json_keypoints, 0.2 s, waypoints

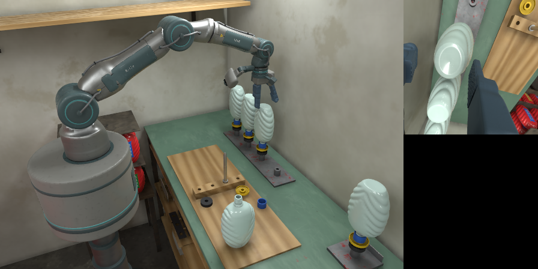R 759 67 313, 0 1 -100, -100 -1 0, 76. Base. Camera 103 -1009 867, 29 82 -49, 93 -36 -5
{"arm": {"points": [759.2, 65.2, 432.7, 807.3, 67.2, 312.7, 711.0, 66.7, 312.7]}, "base": [0.0, 0.0, 0.000]}

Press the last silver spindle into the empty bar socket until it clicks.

{"arm": {"points": [755.3, 62.6, 466.9, 802.2, 65.0, 346.5, 706.0, 64.5, 347.4]}, "base": [0.1, 0.1, 0.000]}
